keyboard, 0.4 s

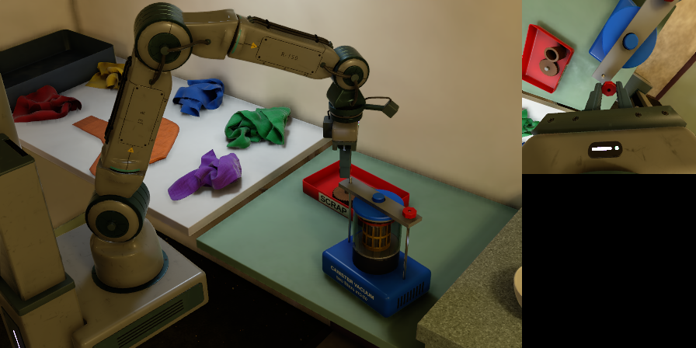R 137 742 1176, 0 100 0, -17 0 -99, 25. Base. Camera 1792, -3 54 84, 100 5 0

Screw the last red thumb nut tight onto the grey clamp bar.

> d10 f9 w7 q2 x4
